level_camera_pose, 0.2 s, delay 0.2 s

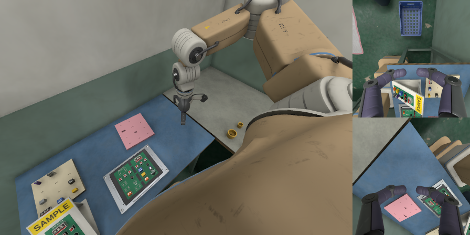R 31 458 345, 0 100 0, -4 0 -100, 18, tips 0 -18 130, 0 17 131. L -584 473 -195, 0 100 0, -69 0 72, 19, tips 0 18 130, 0 -17 130. Base. Head -40 53. Camera 659, 0 80 61, 100 0 0
R508614336500600500496500400018t500500500i500500500 L354618201500600500431500572019t500500500i500500500 B500500500 E500500

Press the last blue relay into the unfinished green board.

B500492376
